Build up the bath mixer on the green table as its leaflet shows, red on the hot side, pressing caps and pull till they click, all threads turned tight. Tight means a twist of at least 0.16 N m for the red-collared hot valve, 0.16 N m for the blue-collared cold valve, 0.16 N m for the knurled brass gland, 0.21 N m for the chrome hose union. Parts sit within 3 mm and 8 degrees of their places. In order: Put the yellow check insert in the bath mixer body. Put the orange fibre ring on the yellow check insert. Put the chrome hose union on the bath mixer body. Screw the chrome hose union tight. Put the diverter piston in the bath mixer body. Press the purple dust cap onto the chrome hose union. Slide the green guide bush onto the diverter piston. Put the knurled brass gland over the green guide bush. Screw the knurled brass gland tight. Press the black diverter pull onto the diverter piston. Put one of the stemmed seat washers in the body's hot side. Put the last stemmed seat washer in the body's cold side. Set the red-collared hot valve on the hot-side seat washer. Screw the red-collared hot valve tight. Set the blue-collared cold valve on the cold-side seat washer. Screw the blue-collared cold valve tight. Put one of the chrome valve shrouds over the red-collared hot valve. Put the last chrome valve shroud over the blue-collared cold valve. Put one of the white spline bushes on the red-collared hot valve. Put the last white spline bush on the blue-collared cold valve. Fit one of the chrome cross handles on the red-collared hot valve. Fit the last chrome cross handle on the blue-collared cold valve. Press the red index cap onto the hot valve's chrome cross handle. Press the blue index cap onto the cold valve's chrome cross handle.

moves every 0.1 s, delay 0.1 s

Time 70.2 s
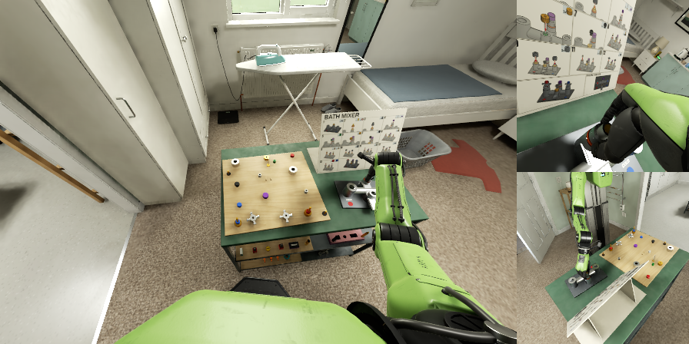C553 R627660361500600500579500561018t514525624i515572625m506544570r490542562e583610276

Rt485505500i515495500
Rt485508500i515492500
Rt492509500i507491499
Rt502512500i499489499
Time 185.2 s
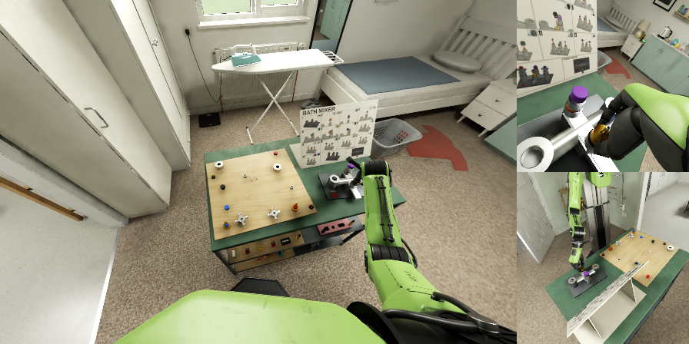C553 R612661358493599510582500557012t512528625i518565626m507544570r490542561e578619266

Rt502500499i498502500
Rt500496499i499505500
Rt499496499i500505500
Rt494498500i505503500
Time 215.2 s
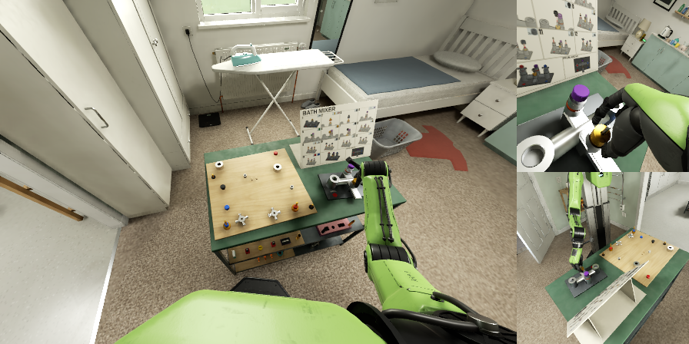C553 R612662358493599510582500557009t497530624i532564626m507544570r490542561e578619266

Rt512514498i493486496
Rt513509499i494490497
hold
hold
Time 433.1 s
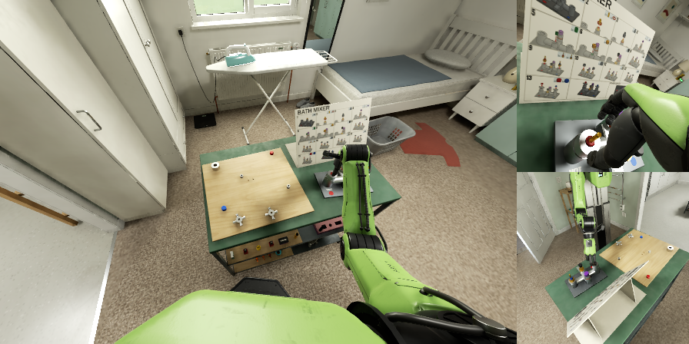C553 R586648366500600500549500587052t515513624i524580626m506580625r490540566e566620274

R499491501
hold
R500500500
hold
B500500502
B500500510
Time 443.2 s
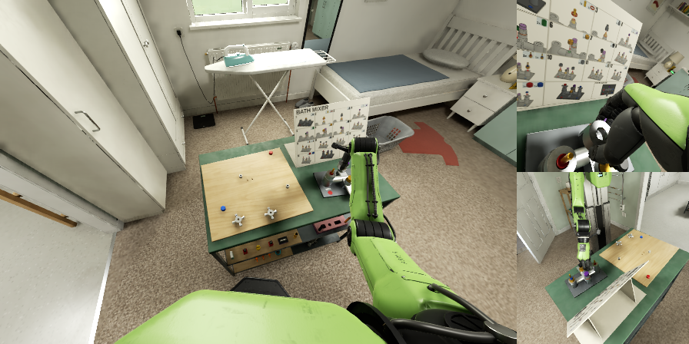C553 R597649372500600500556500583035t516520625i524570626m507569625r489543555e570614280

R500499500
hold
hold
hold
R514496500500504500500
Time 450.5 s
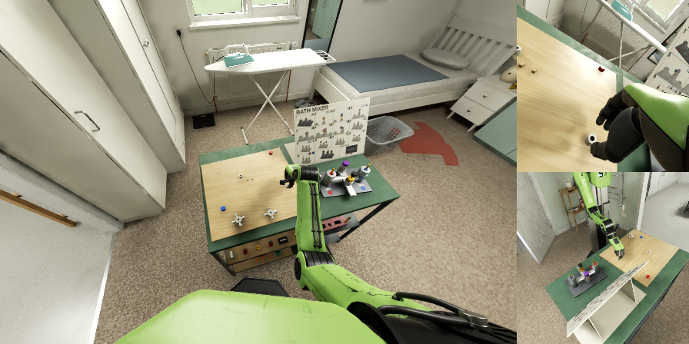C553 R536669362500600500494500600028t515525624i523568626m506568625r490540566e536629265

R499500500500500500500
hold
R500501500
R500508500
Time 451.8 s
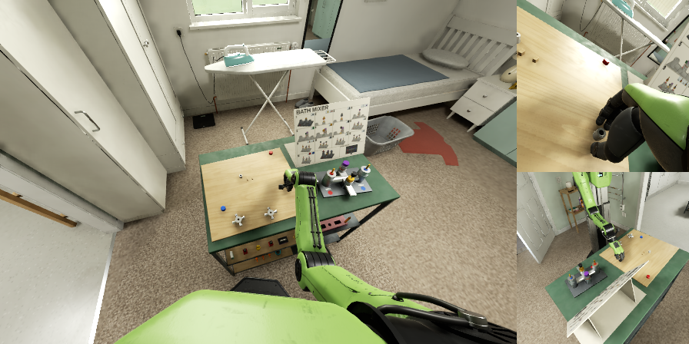C553 R536677362500600500495500600028t515525624i523568626m506568625r490540566e536629265

Rt500505500i500494500m500495500
Rt500504500i500494500m500494500
Rt500504500i500494500m500495500
Rt500504500i500493500m500494500
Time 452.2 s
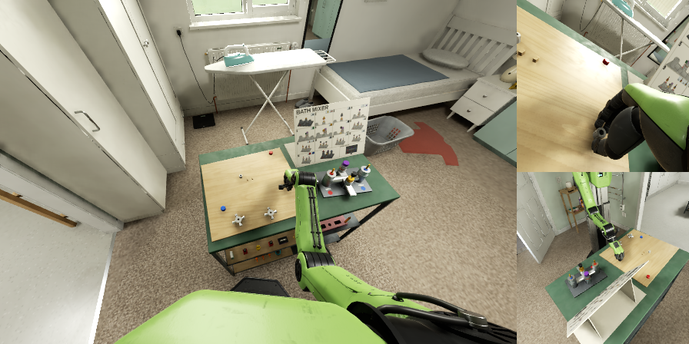C553 R536677362500600500495500600016t515531624i523561626m506562626r490540566e536629265

Rt500504500i500493500m500494500
Rt500500499i500497499m500499499
Rt500505498i499497498m500498498r500500499
Rt501509497m500498498r500500497
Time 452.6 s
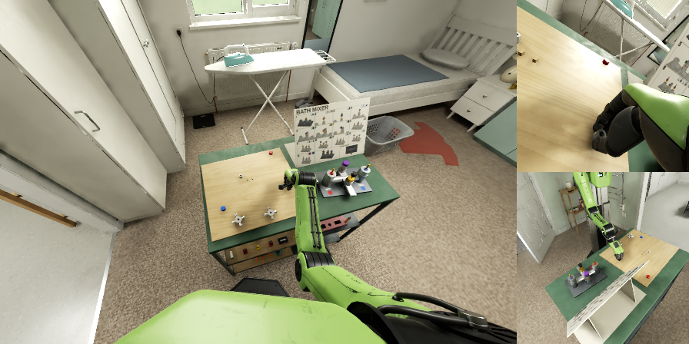C553 R536677362500600500495500600009t515532625i524555626m506557626r490540566e536629265

hold
Ri500497499r500500497
Rt500506499r500500497
Ri499496499
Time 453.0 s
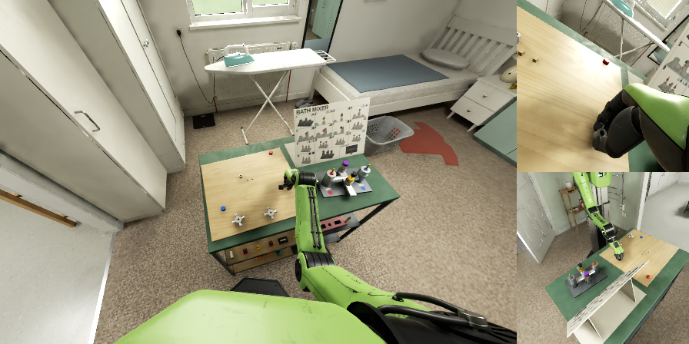C553 R536677362500600500495500600008t516534624i524556626m507557625r490540563e536629265

Rr500500497
R500497500
R502483500
R507468501500502500500t500507498r500501499
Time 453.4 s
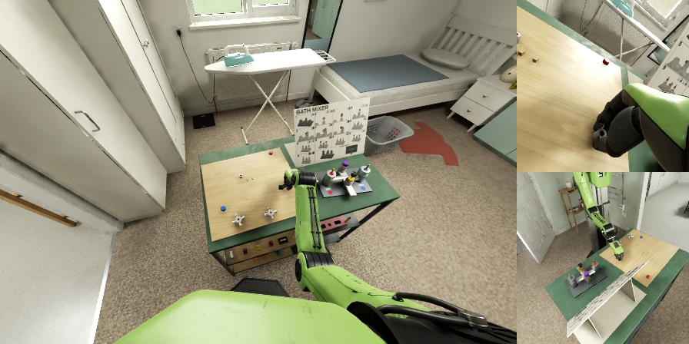C553 R536677362500600500495500600008t515534624i524556626m507557625r490540559e536629265

R521461503500506500500
R535463504500511500500
R546467505500515500500r500501499
R550471506499517500500
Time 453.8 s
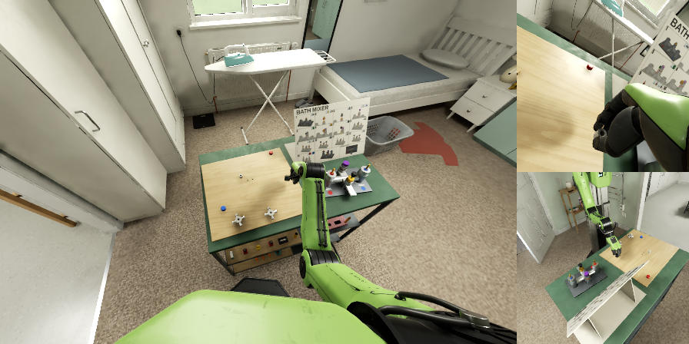C553 R544663362500600500503500600008t515534624i524556626m507557625r490541558e541629267

R552474506499517500500
R553474506500518500500
R553475506500518500500
R552476506500517500500
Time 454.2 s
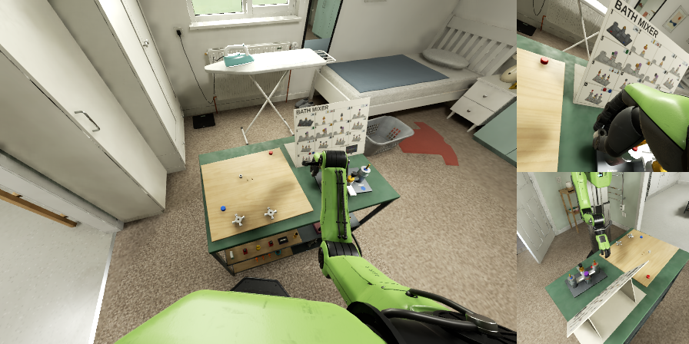C553 R565651365500600500527500596008t515534624i524556626m507557625r490542558e554625271

R544484505500514499500
R534493503500511499500
R520499501500506500500
hold
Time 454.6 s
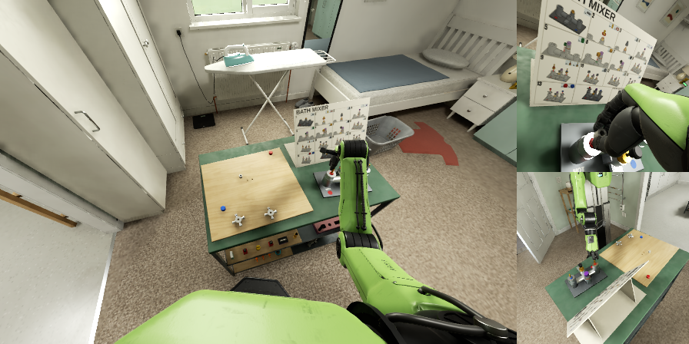C553 R582645366500600500546500589008t515534624i524556626m507557625r490542558e564620275

hold
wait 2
R500500499500500500500
hold
R500500500
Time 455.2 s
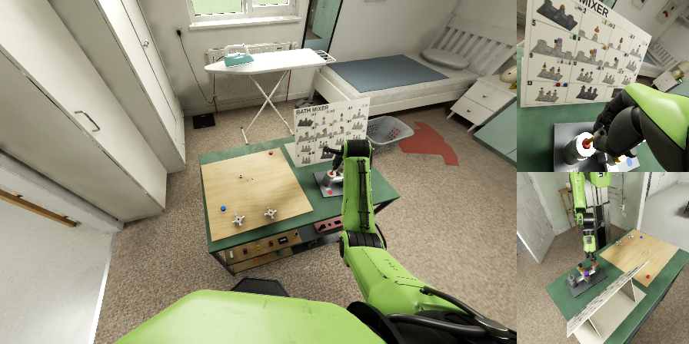C553 R585645366500600500548500588008t515534624i524556626m507557625r490542558e566620275

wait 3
R500501500
R500503500
R500505500
R500505500
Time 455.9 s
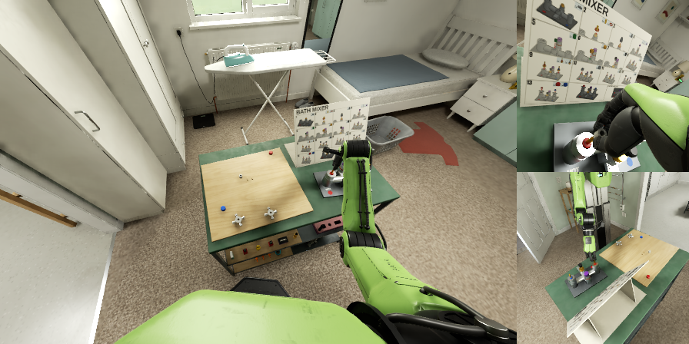C553 R585646367500600500548500588008t515534624i524556626m507557625r490542558e566620275

R500506500
R500506500500499500500t502507498
R499506500
R500506499
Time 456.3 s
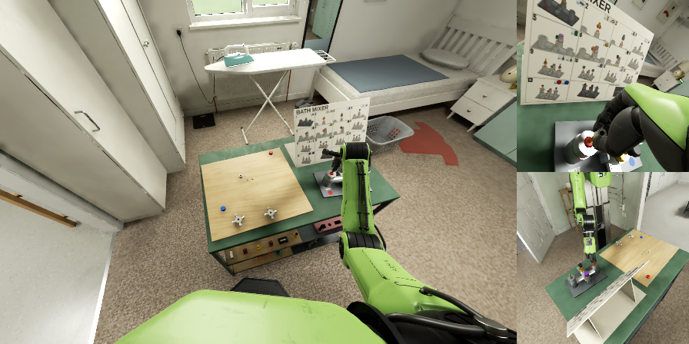C553 R585648367500600500548500588008t516534624i524556626m507557625r490542558e565620275

R500506499
R500506500
R500506500
R500506500t500506498i499495498
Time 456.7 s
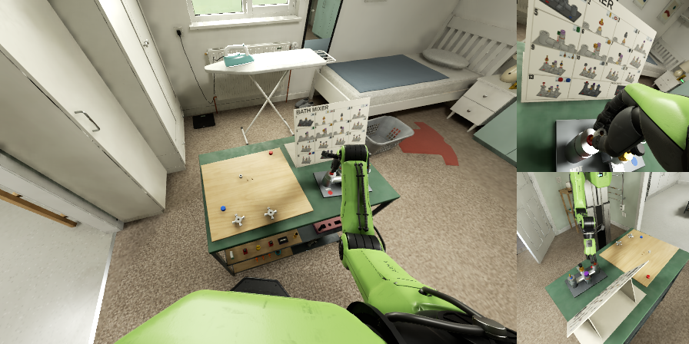C553 R585651367500600500547500588008t516534624i524557626m507558625r490542558e565621274

R500506500
R499506500500499500500
R499506499
R500506499
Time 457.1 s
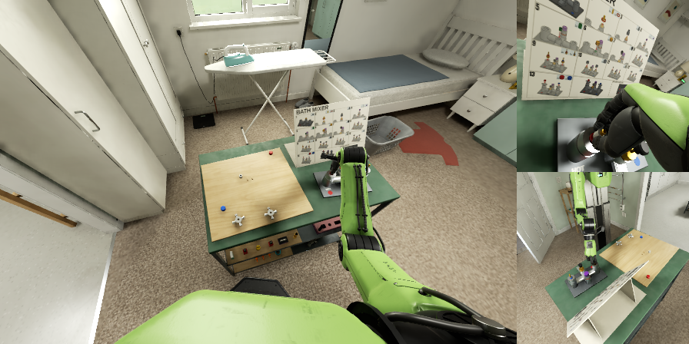C553 R585653367500600500547500588008t516534624i524556626m507558625r490542558e565621274

R500505499
R500503500
hold
hold
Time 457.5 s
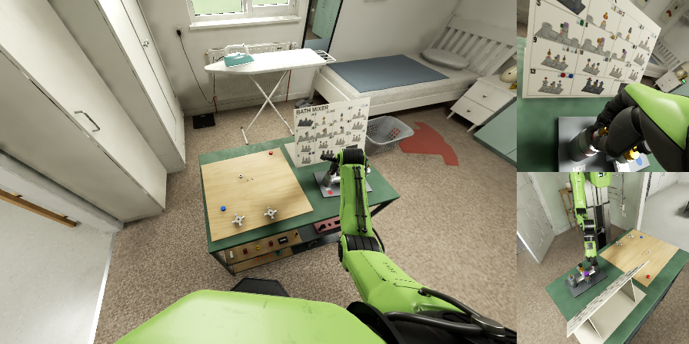C553 R585655367500600500547500588008t516534624i524556626m507558625r490542558e565621273

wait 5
Rt500504499i500497499m500498499
Rt500501500i500499500m500499500
Rt500499500i500501500m500501500
Rt500498500i499503500m500503500
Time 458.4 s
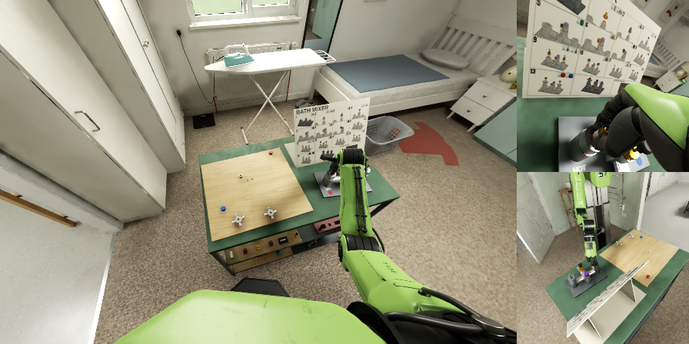C553 R585655367500600500547500588009t516533624i524557626m507558626r490542558e565621273

Rt500496500i500504500m500504500
Rt500495500i500507500m500507500r500500501
Rt500494500i500509500m500507500r500499504
Rt499497500i500507500r500499505
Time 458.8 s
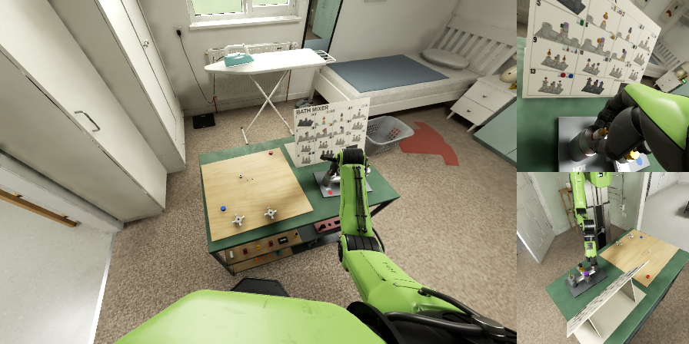C553 R585655367500600500547500588021t516528624i524564626m507565625r490542559e565621273

Rt499498500i500503500r500499505
Rr500499505
R499496500
R499486500
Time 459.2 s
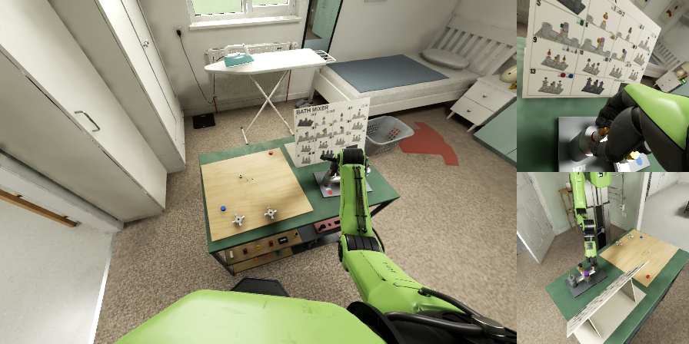C553 R585655367500600500547500588026t515527624i524567626m507567625r490540565e565621273

R500475500500501500500
R500471500500502500500
R500475500
R500486500
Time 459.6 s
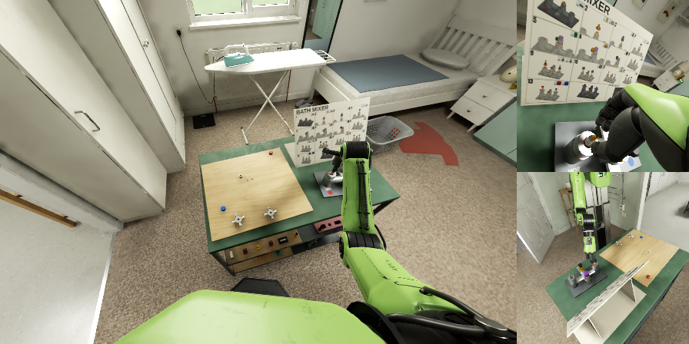C553 R584645367500600500548500588026t515526624i524567626m507567625r490540566e565620275

hold
hold
hold
B500500504
B500500515
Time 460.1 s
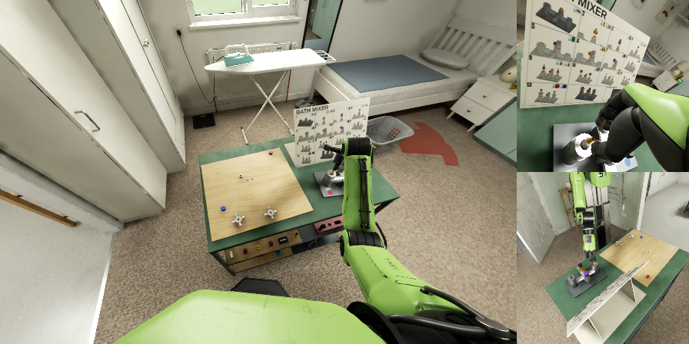C553 R585643367500600500548500588026t515526624i524567626m507567625r490540566e566619276

B500500531
R498500501 B500500546
B500500558
B500500567
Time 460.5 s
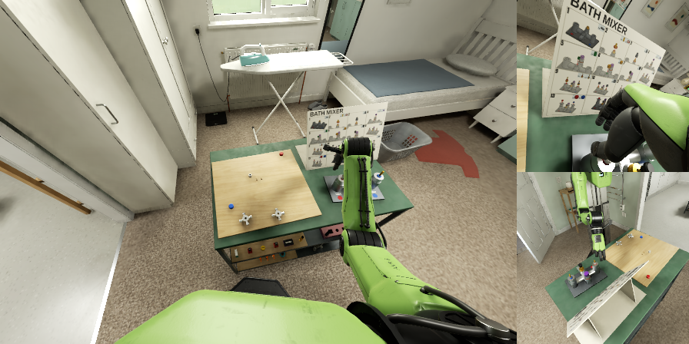C553 R584643367500600500548500588026t515526624i524567626m507567625r490540566e567619275

B500500574
R499499500 B500500577
B500500578
B500500575
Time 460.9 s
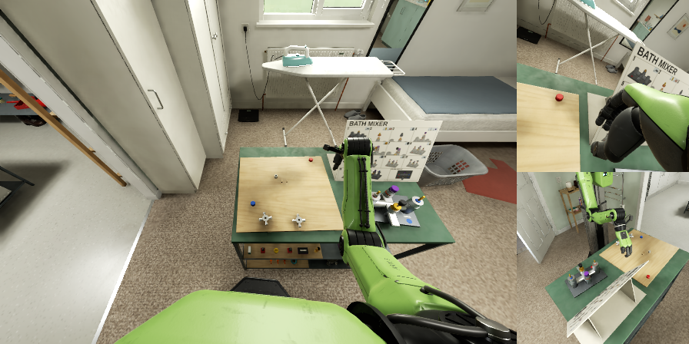C553 R584643367500600500548500588026t515526624i524567626m507567625r490540566e567619274

R500500500 B500500569
B500500559
B500500548
B500500535
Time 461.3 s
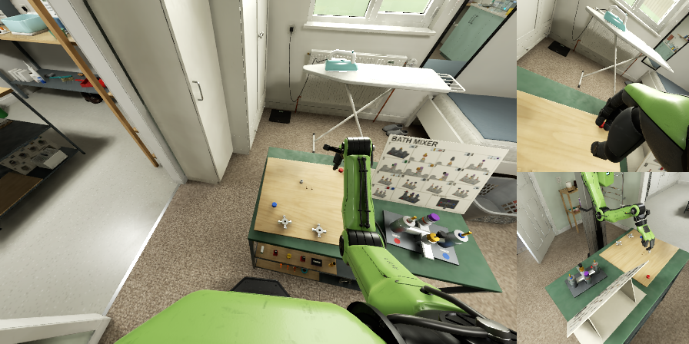C553 R584643367500600500548500588026t515526624i524567626m507567625r490540566e567619275

R501500499 B500500520
hold
R501500499
hold
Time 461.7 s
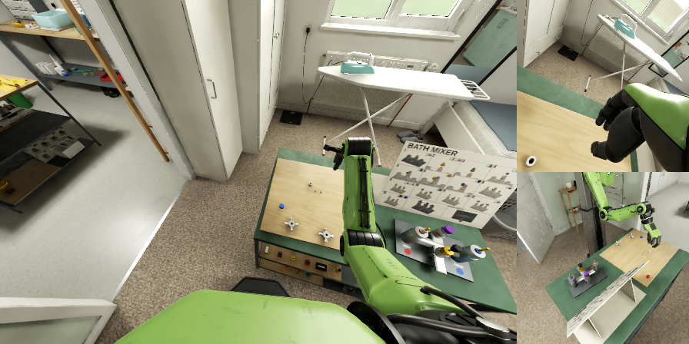C553 R585643367500600500548500588026t515526624i524567626m507567625r490540566e566619276

hold
hold
R491511499500497500500t500499500i500501500m500501500
R482524497500493500500
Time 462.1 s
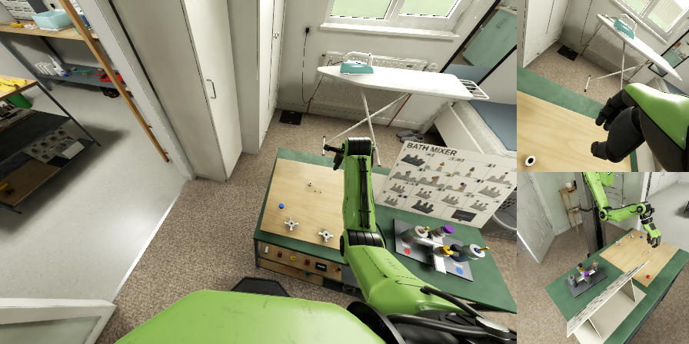C553 R584643367500600500548500588026t515526624i524567626m507567625r490540566e566619276

R474534496500490500500
R471535497501489500500
R470537497500489500500
R471537496500490500500
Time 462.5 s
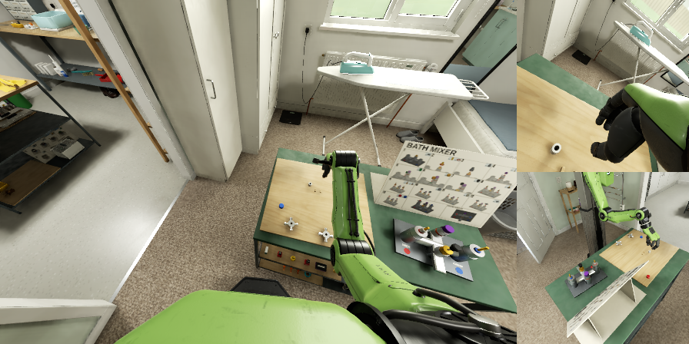C553 R574657365500600500535500594027t515526624i524568626m507568625r490540566e560624271

R475532497500492500500
R480525497500494500500
R488513499500496500500
R495505499
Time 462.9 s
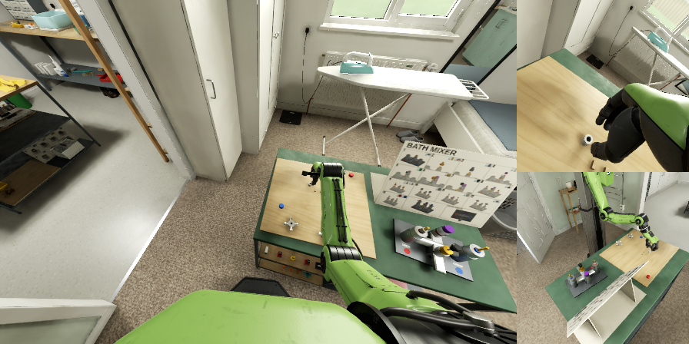C553 R565669364500600500525500597027t515526624i524568626m507568625r490540566e553627268

hold
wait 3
R499500501
hold
hold
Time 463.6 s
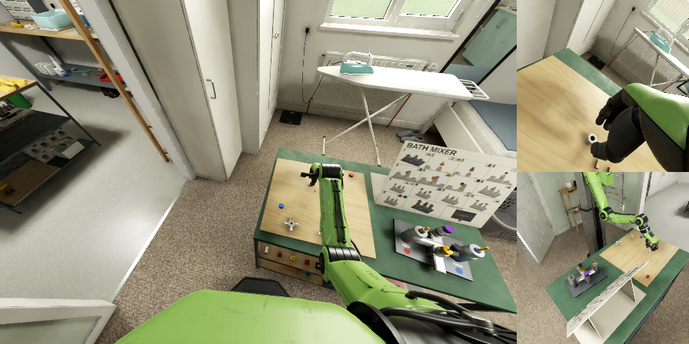C553 R564669364500600500524500597027t515526624i524568626m507568625r490540566e553627268

hold
R500508500
R501517500
R501521499500500500500
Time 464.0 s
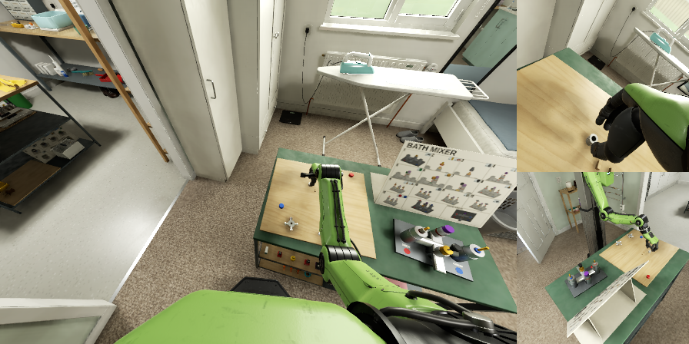C553 R564671364500600500524500597028t515526624i524568626m507568625r490540566e552627268

R500517500
R500510500
hold
R500500500
